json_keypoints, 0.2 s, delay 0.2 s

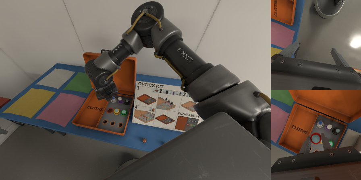R 540 -50 181, 43 -2 -90, -2 -100 1, 34. L 361 340 345, 0 0 -100, -87 50 0, 110. Base. Head -26 49. Camera 121 -34 681, 59 -29 -75, -43 -90 0
{"right": {"points": [488.3, -48.2, 289.3, 541.1, -23.0, 181.0, 539.8, -77.5, 181.5]}, "left": {"points": [360.4, 340.3, 465.0, 304.3, 372.3, 344.8, 416.8, 307.2, 345.2]}, "base": [0.0, 0.0, 0.000], "head": [-0.450, 0.851]}

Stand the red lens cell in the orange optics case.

{"right": {"points": [498.4, -34.0, 211.6, 540.1, -6.8, 99.7, 543.2, -55.2, 99.6]}, "left": {"points": [360.5, 340.4, 464.9, 304.3, 372.3, 344.8, 416.8, 307.3, 345.1]}}
